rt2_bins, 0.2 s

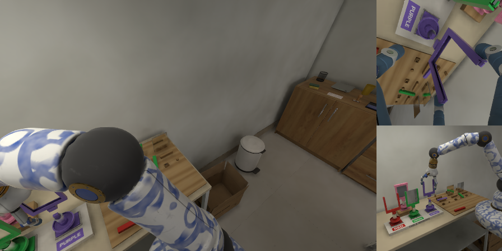R 469 349 1128, 33 -1 -94, 94 -1 33, 115, tips 0 -64 147, 58 32 146, -57 32 147. Base. Camera 9 102 1618, 62 -45 -65, -59 -81 0

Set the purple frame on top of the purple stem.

0 128 129 127 128 128 128 76 128 128 128 127 129 128 129 128 127 128 128 128
